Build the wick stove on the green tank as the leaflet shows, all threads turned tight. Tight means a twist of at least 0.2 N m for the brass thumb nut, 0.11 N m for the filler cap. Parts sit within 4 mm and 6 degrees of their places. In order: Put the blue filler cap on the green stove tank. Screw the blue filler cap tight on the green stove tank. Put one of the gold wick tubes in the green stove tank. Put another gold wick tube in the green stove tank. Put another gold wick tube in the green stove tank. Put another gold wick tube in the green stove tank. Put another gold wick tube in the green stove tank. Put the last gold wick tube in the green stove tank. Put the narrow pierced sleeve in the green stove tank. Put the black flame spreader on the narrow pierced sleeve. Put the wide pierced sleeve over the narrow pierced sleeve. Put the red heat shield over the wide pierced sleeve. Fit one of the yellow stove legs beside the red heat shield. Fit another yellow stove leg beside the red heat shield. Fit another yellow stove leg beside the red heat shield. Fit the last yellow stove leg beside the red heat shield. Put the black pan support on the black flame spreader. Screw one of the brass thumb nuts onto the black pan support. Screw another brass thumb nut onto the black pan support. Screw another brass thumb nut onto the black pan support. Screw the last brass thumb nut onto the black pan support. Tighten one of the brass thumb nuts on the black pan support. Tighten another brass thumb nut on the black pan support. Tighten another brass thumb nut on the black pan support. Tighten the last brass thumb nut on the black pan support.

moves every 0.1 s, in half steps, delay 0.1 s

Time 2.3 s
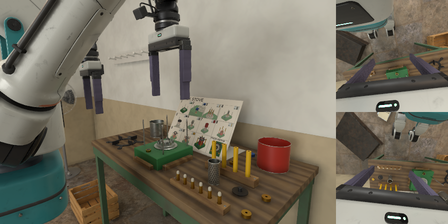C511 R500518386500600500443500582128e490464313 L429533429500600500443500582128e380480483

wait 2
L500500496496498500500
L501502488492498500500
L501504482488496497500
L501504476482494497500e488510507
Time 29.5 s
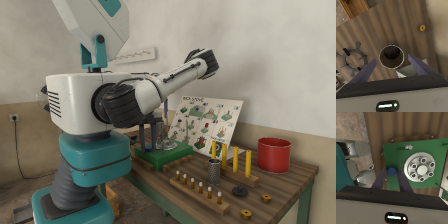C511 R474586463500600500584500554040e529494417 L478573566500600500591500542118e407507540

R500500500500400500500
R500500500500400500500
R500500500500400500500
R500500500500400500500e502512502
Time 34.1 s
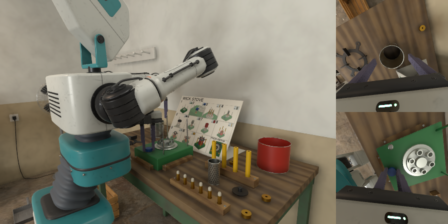C511 R474586463500600501600500509031e528493417 L478573566500600500591500542118e407507540

R498500498498604502500e484474501
R498500498500604500500
R498502500500604500500
R498500500500604500500
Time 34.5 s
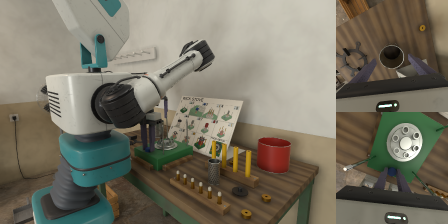C511 R474586463500600500576500436031e525487417 L478573566500600500591500542118e407507540

R498500500500604500500
R498500500500604500500
R500500500500602500500
R500500500500588500500
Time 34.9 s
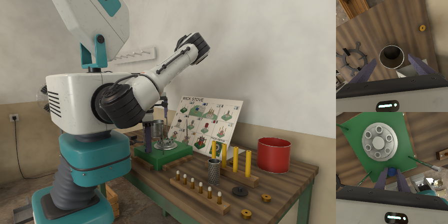C511 R474586463500600500508500400031e521481417 L478573566500600500591500542118e407507540

R500500502500568500500
R500500502500538500500
hold
hold
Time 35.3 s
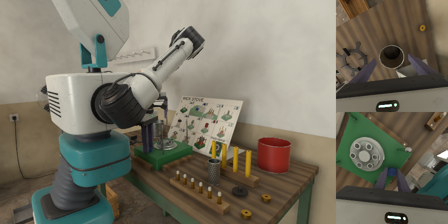C511 R474586462500600500458500409031e517477417 L478573566500600500591500542118e407507540

R500500502500500500510
R500500502500500500509
hold
hold
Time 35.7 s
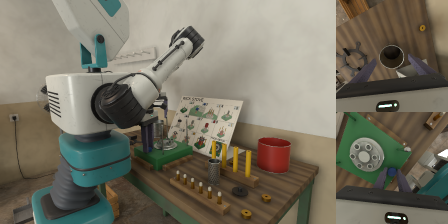C511 R474586463500600500457500410041e517477417 L478573566500600500591500542118e407507540

R500500498500494500500
R500500498500472500500
R500500500500444500500
R500500500500418500500
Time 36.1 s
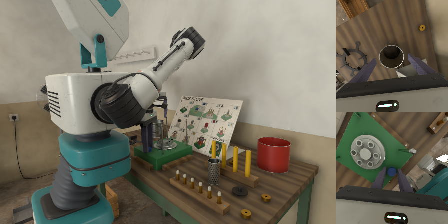C511 R474586463500600500472500404040e518478417 L478573566500600500591500542118e407507540

R500502500500400500500
R500500500500392500500
R502500500500390500500
R502500500500392500500
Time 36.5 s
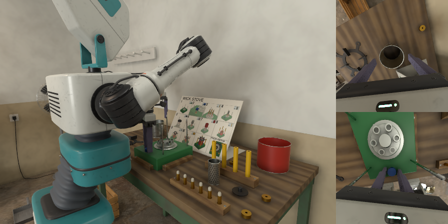C511 R474586463500600500546500411040e523484417 L478573566500600500591500542118e407507540

R500500500502392500500e514522499
R500500500500390500500
R500500500500390500500
R500502500500392500500
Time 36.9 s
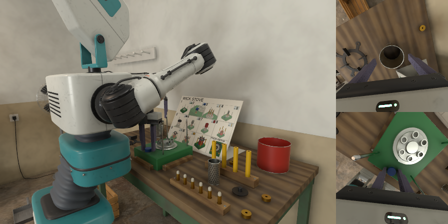C511 R474586463500600500596500474040e526490417 L478573566500600500591500542118e407507540

R498500500500392500500
R500500500500390500500e508518500
R500500500500390500500
R500500500500390500500
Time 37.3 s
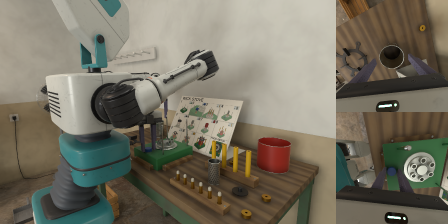C511 R474586463500600500584500554040e529495417 L478573566500600500591500542118e407507540

R500500500500390500500
R500500500500392500500
R500500500500392500500e506516500
R500500500500390500500
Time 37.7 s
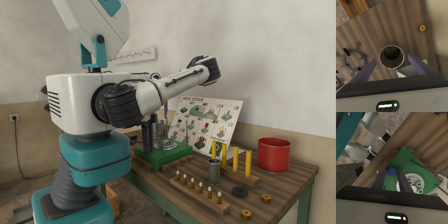C511 R474586463500600500517500598040e531500417 L478573566500600500591500542118e407507540

R500502500500390500500
R500502500500392500500e504514500
R500500500500392500500
R500500498500390500500
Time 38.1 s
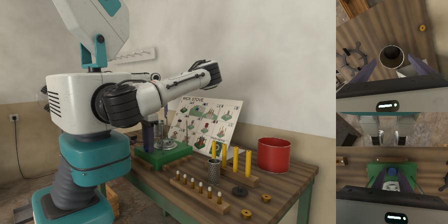C511 R474586463500600500439500579040e532504417 L478573566500600500591500542118e407507540

R500500500500390500500
R500500500500390498500e500506502
R500500500500394498500
R500500500500410500500
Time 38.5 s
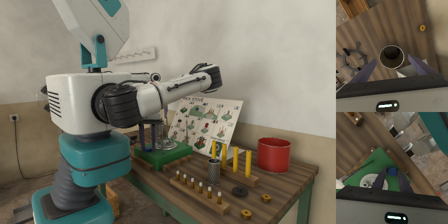C511 R474586463500600500400500508040e533506417 L478573566500600500591500542118e407507540

R500500500500430500500
R500500500500460500500
hold
hold
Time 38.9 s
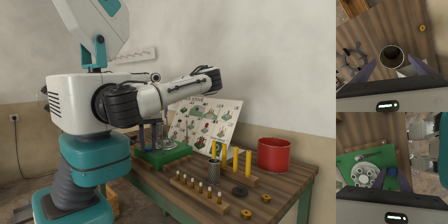C511 R474586463500600500406500465040e533508417 L478573566500600500591500542118e407508540

hold
R500500500500500500460
hold
hold
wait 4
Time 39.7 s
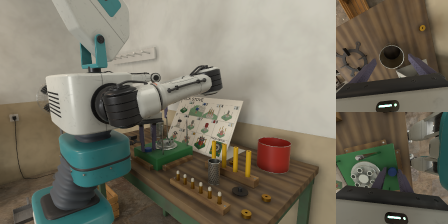C511 R474586463500600500406500465037e533508417 L478573566500600500591500542118e407508540

hold
R500500500500516500500
R500500500500542500500
R500500500500570500500
